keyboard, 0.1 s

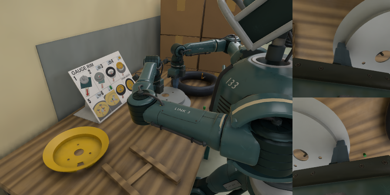R 150 456 940, -2 100 -1, 60 2 80, 0. L 25 459 763, 3 100 2, 58 -3 81, 0. Base. Camera 584, -1 48 88, 100 2 0

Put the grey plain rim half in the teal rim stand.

R> f9 L> f9
